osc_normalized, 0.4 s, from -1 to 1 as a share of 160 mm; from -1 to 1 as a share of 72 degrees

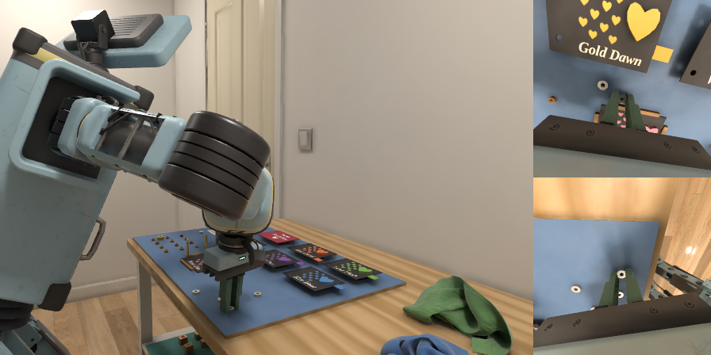R 294 -298 23, -3 12 -99, -97 -25 0, 13. L 425 20 23, 0 1 -100, 0 -100 -1, 13. Base. Camera -22 -947 358, 52 85 -11, 85 -53 1

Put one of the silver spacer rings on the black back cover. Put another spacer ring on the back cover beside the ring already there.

[0.000, 0.000, 0.000, 0.000, 0.000, 0.000, 0.99, -0.001, 0.000, 0.067, 0.000, 0.000, 0.024, 1.00, 0.000, 0.000, 0.000]
